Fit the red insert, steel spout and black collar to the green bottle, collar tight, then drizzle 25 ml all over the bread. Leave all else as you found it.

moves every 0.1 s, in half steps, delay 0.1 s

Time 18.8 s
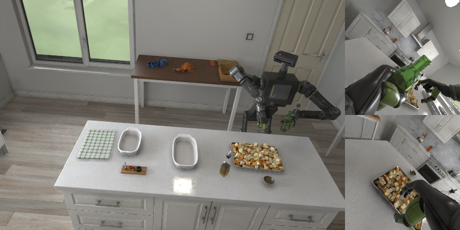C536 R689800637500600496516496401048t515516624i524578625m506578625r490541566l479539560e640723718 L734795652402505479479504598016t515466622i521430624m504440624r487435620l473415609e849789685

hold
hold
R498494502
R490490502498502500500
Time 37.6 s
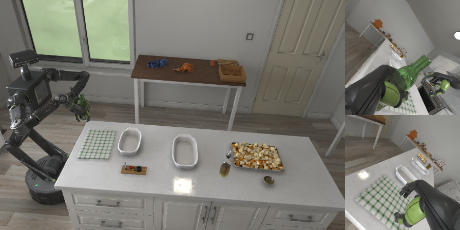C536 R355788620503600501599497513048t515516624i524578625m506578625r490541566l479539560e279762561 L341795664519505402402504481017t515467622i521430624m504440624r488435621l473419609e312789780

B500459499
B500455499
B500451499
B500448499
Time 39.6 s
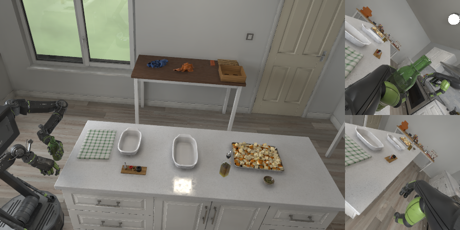C536 R344788495503600501599497512048t515516624i524578625m506578625r490541566l479539560e268762438 L331795540517505402402505483017t515467622i521430624m505440624r487435621l473419609e303789657

B500454499
B500459499
B500464500
B500469500
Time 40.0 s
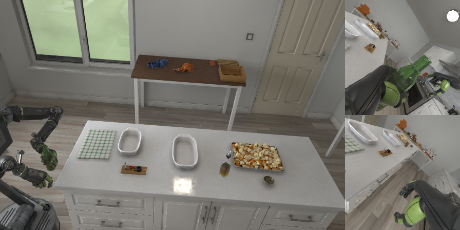C536 R342788474503600501599496511048t515516624i524578625m506578625r490541566l479539560e266762418 L329795519517505402402504483017t515467622i521430624m505440624r487435621l473419609e301789637

B500474500
B500479499
B500485499
B500490500
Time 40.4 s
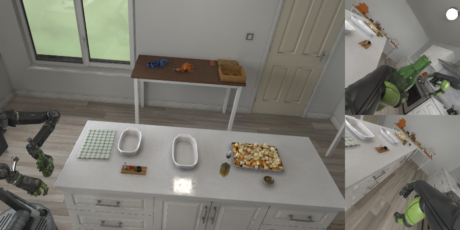C536 R341788463503600501599497511048t515516624i524578625m506578625r490541566l479539560e265762407 L328795508517505402402504483017t515467622i521430624m505440624r487435621l473419609e300789625

hold
B500497503
B500494508
B500489516
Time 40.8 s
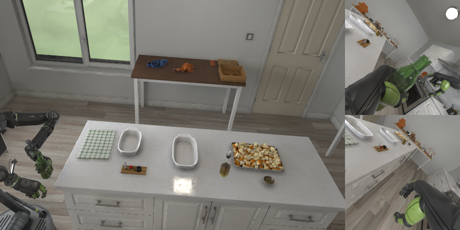C536 R341788461503600501599497512048t515516624i524578625m506578625r490541566l479539560e265762404 L328795505517505402402504483017t515467622i521430624m505440624r487435621l473419609e299789622

B500484523
B501478530
B501473536
B501469542
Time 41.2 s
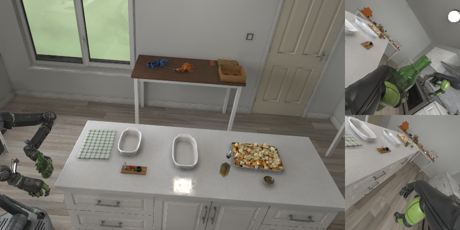C536 R344788462503600501598497518048t515516624i524578625m506578625r490541566l479539560e272762400 L329795506524505403403504477017t515467622i521430624m505440624r487435621l473419609e293789621

B501465548
B502461554
B503458559
B503454564
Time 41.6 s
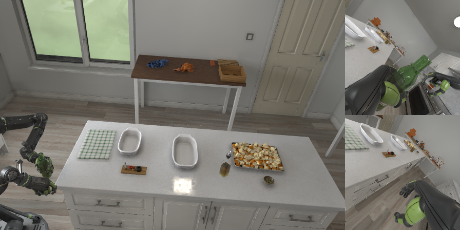C536 R352788465503600501595497532048t515516624i524578625m506578625r490541566l479539560e289762394 L330795506537505407407504463017t515467622i521430624m505440624r487435621l473419609e279789615

B503450569
B503448572
B504446575
B504443578
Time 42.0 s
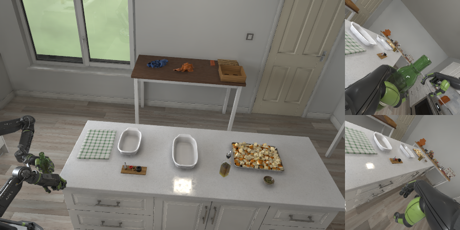C536 R362788472503600502586497550048t515516624i524578625m506578625r490541566l479539560e315762390 L333795508555505417416504445017t515467622i521430624m505440624r487435621l473419609e260789604

B504441582
B505439585
B505439585
B505438586
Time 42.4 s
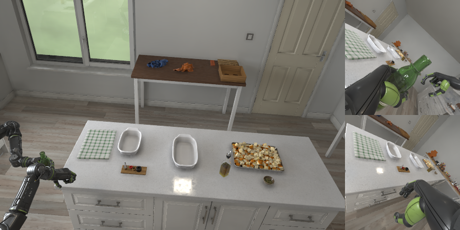C536 R372788483502600503572497569048t515516624i524578625m506578625r490541566l479539560e346762392 L335795511573505432432504427017t515467622i521430624m505440624r487435621l473419609e242789587

B505439585
B505439584
B505439584
B504440584
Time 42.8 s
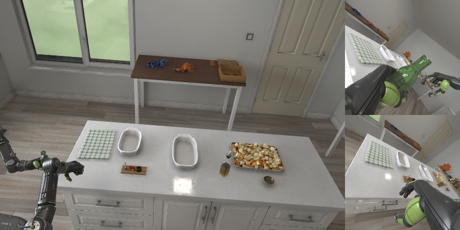C536 R380788496501600503552497585048t515516624i524578625m506578625r490541566l479539560e378762401 L337795514588505453453504412017t515467622i521430624m505440624r487435621l473419609e227789564

Lm500505499l501500500 B504442581
B504444577
B504446574
B503448572
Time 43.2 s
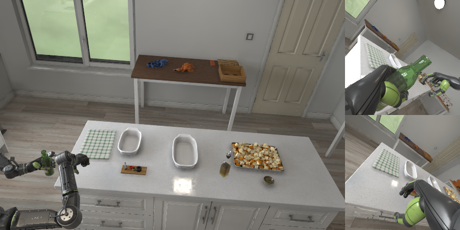C536 R384788510501600503530497595048t515516624i524578625m506578625r490541566l479539560e404762418 L338795517597505476475505403017t515467622i521430624m505440625r488435621l473419609e219789539

B503451568
B503454564
B503459557
B502463552
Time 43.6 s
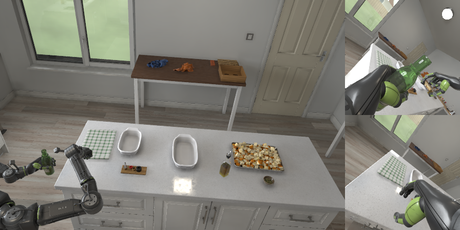C536 R384788523500600503510497599048t515516624i524578625m506578625r490541566l479539560e423762437 L338795520600505496496504400017t515467622i521430624m505440625r488435621l473419609e217789517

B501466547
Lt503477492m500507497 B501471540
B501475534
B500480528
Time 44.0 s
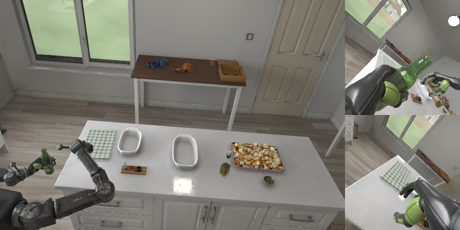C536 R383788532500600503495497600048t515516624i524578625m506578625r490541566l479539560e434762452 L337795522599505510510504401017t515467622i521430624m504440625r488435621l473419609e218789502

B500485521
B500490514
B500495507
B502495502
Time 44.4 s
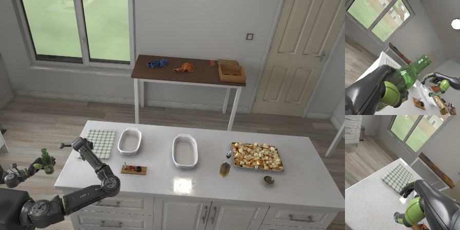C536 R382788536499600503489497599048t515516624i524578625m506578625r490541566l479539560e438762459 L337795523598505517517504401017t516467622i521430624m504440624r488435621l473419609e220789495

B506487500
B512475500
B518464500
B522454499
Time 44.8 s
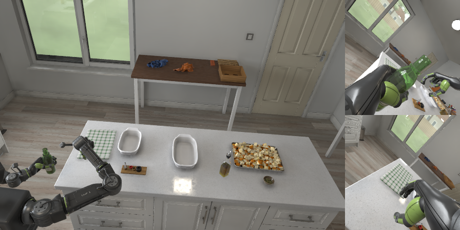C536 R385787537500600504488496599048t515516624i524578625m506578625r490541566l479539560e444762462 L340794525598504517517504402017t516467622i521430624m504440624r488435621l473419609e225789497

B525447499
B527444500
B527444500
B525448500
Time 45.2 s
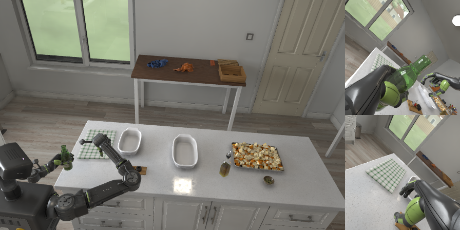C536 R410788546499600503489497599048t515516624i524578625m506578625r490541566l479539560e466762470 L366795534598505517517504402017t516467622i521430624m504440624r488435621l473419609e248789506

B522453500
B518463500
B513473500
Lt501477492m500506498l499500500 B507485500
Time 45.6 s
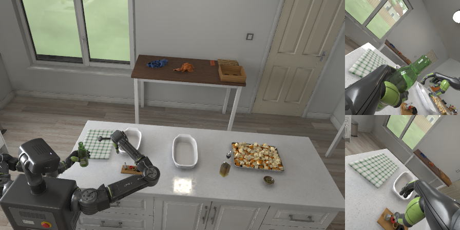C536 R432788554499600503489497599048t515516624i524578625m506578625r490541566l479539560e487762478 L387795541598506517517504402017t516467622i521430624m504440624r488435621l473419609e269789513

hold
hold
R496496496
hold
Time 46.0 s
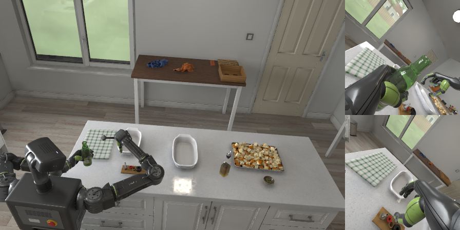C536 R434788555499600504488496599048t515516624i524578625m506578625r490541566l479539560e491762479 L389795542598505517517504402017t515467622i521430624m504440624r487435621l472418609e272789514

hold
hold
hold
hold
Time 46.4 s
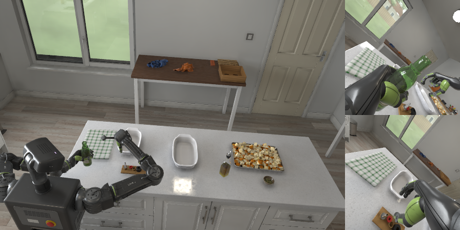C536 R435788556499600503489497599048t515516624i524578625m506578625r490541566l479539560e491762479 L390795543598505517517504402017t515467622i521430624m504440624r487435621l472418609e273789515

hold
R504518498500504496500t501504500i500498500m500499500 L504516496498500502500
R516542501498510492500t501515498i500493499m500494499r500500498l500500498 L514540495
R526566505496514490500t500505500i500497500m500498500r499500500l500500499 L520564495496500502500
